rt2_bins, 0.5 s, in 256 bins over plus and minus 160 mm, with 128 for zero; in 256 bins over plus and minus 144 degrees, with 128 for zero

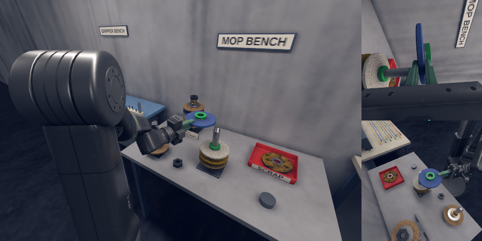R 358 -438 280, 9 -100 0, 0 0 100, 11. Camera -96 -54 633, 71 -51 -50, -58 -81 0

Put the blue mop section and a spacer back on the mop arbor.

0 78 94 125 128 128 127 255
